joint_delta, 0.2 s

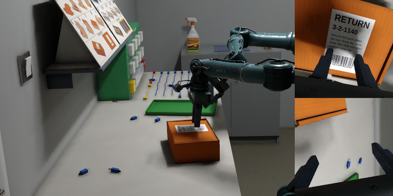R joints 95 19 -99 103 42 -75 -2, 561 2 152, 77 9 -63, 63 8 77, 100. L joints 92 29 -92 75 87 -85 52, 578 167 100, 11 1 -99, 12 -99 0, 40. Torso joints 377. Base. Camera 655 1799 667, 6 -96 -28, -100 -4 -6

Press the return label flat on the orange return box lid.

R514536519482566520438510 L489513498535492506523500 B500500500
